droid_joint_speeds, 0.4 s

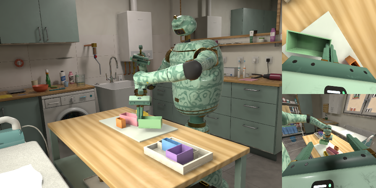R joints 31 34 -5 142 -111 71 -46, 374 -85 350, 30 95 -7, 92 -27 30, 110. L joints 89 49 -96 105 -150 108 85, 501 298 72, 17 29 -94, 87 -49 1, 2. Torso joints 338. Base. Camera 796 1390 425, -27 -94 -19, -96 28 -5

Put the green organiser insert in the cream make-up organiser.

[0.00, 0.00, 0.00, 0.00, 0.00, 0.00, 0.00, 0.00, 0.26, 0.46, 0.04, 0.08, 0.22, -0.14, -0.79, 1.00, 0.000, 0.000, 0.000, 0.000]
